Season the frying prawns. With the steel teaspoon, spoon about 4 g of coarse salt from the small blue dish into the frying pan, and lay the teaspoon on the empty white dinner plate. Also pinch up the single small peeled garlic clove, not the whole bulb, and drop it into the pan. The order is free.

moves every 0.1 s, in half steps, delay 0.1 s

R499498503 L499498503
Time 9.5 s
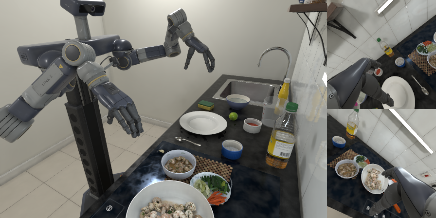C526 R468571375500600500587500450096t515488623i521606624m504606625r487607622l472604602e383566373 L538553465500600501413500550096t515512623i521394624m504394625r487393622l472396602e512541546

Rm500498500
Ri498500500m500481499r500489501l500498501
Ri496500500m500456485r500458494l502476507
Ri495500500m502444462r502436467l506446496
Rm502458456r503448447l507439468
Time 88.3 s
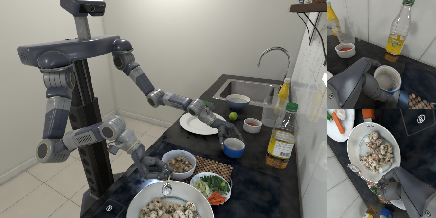C526 R502613368598513488485596477000t516541624i524551625m507551625r490543556l478542551e389612398 L575632426520572434403503474080t515501625i523404627m506409627r490457556l478458551e486607511

R501496497510500497500
R504494491522500495500
R507492487530500493500
R509492482535500493500
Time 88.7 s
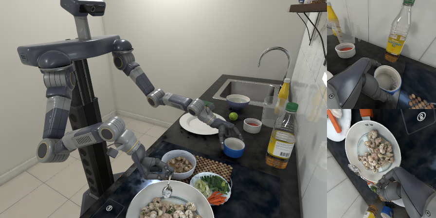C526 R503612367599512489486598485000t516541624i524551625m507551625r490543556l478542551e390611397 L575632426520572434403503474080t515501625i523404627m506409627r490457556l478458551e486607511

R510492479537500492500
R507492478537500492500
R506492477537500492500
R506488477536500491500
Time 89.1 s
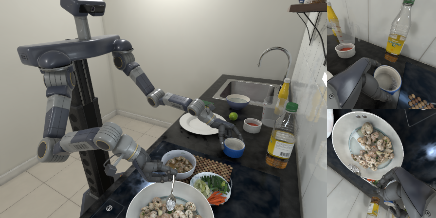C526 R505611363599509492492599512000t516541624i524551625m507551625r490543556l478542551e392608394 L575632426520572434403503474080t515501625i523404627m506409627r490457556l478458551e486607511

R503488480536502491500
R502488481536502491500 Lt500483501i501505501m499512499
R502488481537502490500
R500488482537504488500
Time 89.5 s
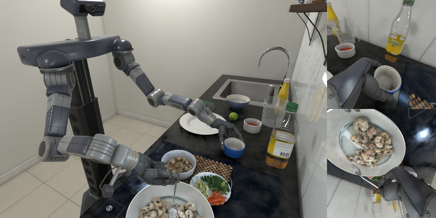C526 R506609358600505493498593536000t516541624i524551625m507551625r490543556l478542551e396605392 L575632426520572434403503474080t515501625i523404627m506409627r490457556l478458551e486607511

R499488480535504489500
R498488479536504491500
R497486477536506491500
R497486477535508489500
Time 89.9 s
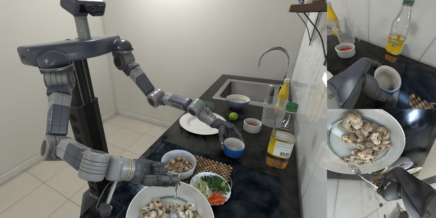C526 R506606352600499490507577563000t516541624i524551625m507551625r490543556l478542551e399603391 L575632426520572434403503474080t514501625i524404627m506409627r490457556l478458551e486607511

R497486477535508489500
R498484479535510489500
R498482479533512490500
R497482477533512490500
